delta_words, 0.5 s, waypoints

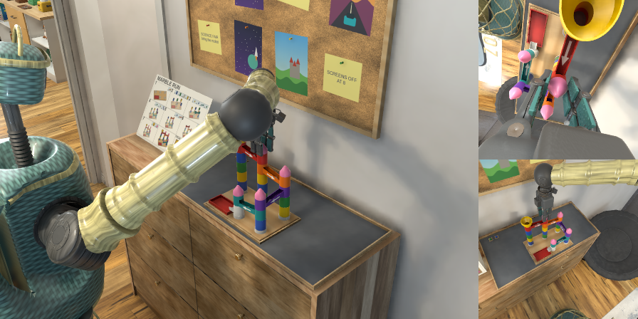R 56 775 1450, 0 100 0, 76 0 65, 34. Base. Camera 1026, -1 49 87, 100 3 0

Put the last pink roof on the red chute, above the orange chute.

R up 16 near 3 tipaway 0 open 23 B500500500
